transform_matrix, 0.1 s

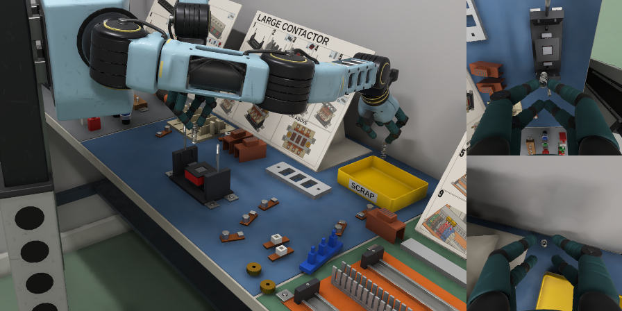R 695 -126 84, 49 30 -82, 53 -85 0, 22, tips 19 -19 131, 19 19 131, -19 19 131, -19 -19 131. L 244 -54 141, -1 8 -100, -97 -24 -1, 9, tips 19 11 131, 19 -14 131, -19 -7 130, -19 7 130. Base. Camera -84 -1202 681, 31 83 -47, 94 -34 3
right matrix: 0.695 0.531 0.485 0.695 0.435 -0.847 0.305 -0.126 0.573 -0.001 -0.820 0.084; gripper: 0.022; thumb: 0.019 -0.019 0.131; index: 0.019 0.019 0.131; middle: -0.019 0.019 0.131; ring: -0.019 -0.019 0.131
left matrix: 0.244 -0.970 -0.011 0.244 -0.967 -0.244 0.079 -0.054 -0.079 -0.009 -0.997 0.141; gripper: 0.009; thumb: 0.019 0.011 0.131; index: 0.019 -0.014 0.131; middle: -0.019 -0.007 0.130; ring: -0.019 0.007 0.130
base: 0.000 0.000 0.000

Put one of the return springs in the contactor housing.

right matrix: 0.695 0.531 0.485 0.695 0.435 -0.847 0.304 -0.126 0.573 0.000 -0.820 0.084
left matrix: 0.281 -0.959 -0.027 0.233 -0.956 -0.283 0.079 -0.055 -0.083 0.003 -0.997 0.102; gripper: 0.000; thumb: 0.019 0.008 0.130; index: 0.019 -0.010 0.129; middle: -0.019 -0.003 0.129; ring: -0.019 0.003 0.129
